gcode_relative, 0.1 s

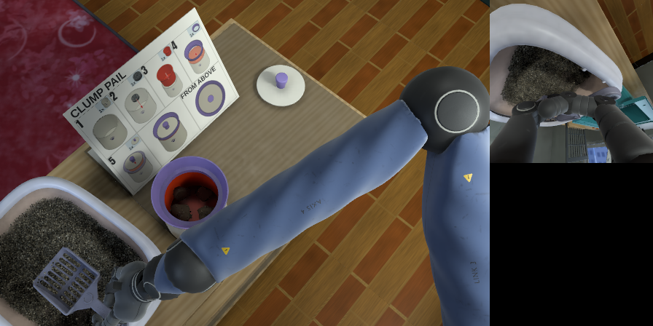R 715 117 178, 32 49 -81, -75 65 9, 0, tips 0 -2 164, 15 -26 119, -15 32 179. Base. Camera 444 -27 1173, 30 -26 -92, -65 -76 0

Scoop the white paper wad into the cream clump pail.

G91 G1 X-7.9 Y27.4 Z0.6 A0.2 B0.0 C0.0 S0.0
M100 (base) -0.1 -0.4 0.1
